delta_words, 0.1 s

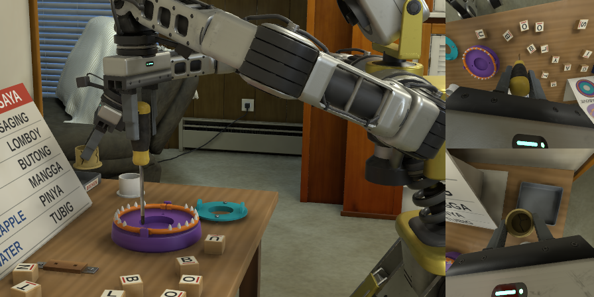R -302 419 1603, -49 87 -7, -14 0 99, 50. L -128 262 1139, 3 100 -2, -56 0 -83, 31. Base. Camera 522, 0 25 97, 100 -1 0

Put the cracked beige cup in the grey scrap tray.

R left 37 down 3 away 34 cw 6 tipleft 1 close 10 L right 0 close 10 B500500500
